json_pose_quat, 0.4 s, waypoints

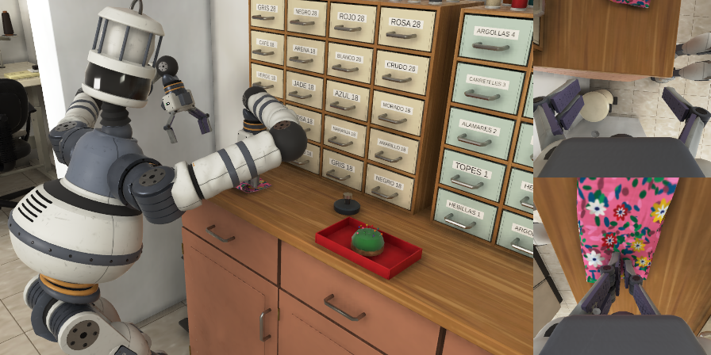R 410 -99 881, -4 1 -100, 100 -6 -4, 5. L 410 196 930, 4 -42 -91, -100 -9 0, 120. Camera -454 -1087 1462, 62 67 -40, 73 -68 0
{"right": {"position": [0.410, -0.099, 0.881], "rotation": [0.016, -0.727, -0.686, 0.012], "gripper": 0.005}, "left": {"position": [0.410, 0.196, 0.930], "rotation": [0.146, 0.720, -0.660, 0.160], "gripper": 0.120}}

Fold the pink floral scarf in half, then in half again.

{"right": {"position": [0.410, -0.099, 0.879], "rotation": [0.011, -0.727, -0.686, 0.011], "gripper": 0.013}, "left": {"position": [0.410, 0.196, 0.931], "rotation": [0.147, 0.719, -0.660, 0.162]}}
